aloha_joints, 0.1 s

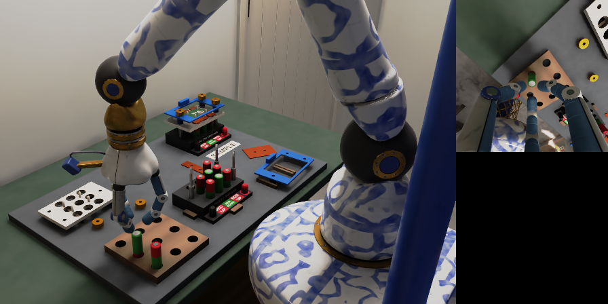R joints -40 19 -8 119 4 42 100, 384 211 113, 0 0 -100, 34 -94 0, 23, tips 0 -20 147, 17 10 147, -17 10 146. Torso joints 516. Base. Camera -161 666 630, 53 -70 -48, -79 -61 2
[-0.707, 0.339, -0.145, 2.080, 0.067, 0.731, 1.748, 0.16, 0.000, -0.020, 0.147, 0.017, 0.010, 0.147, -0.017, 0.010, 0.146, 0.516, 0.000, 0.000, 0.000]

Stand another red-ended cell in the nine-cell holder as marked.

[-0.705, 0.351, -0.144, 2.083, 0.070, 0.715, 1.746, 0.18, 0.000, -0.023, 0.147, 0.019, 0.012, 0.147, -0.019, 0.012, 0.146, 0.516, 0.000, 0.000, 0.000]
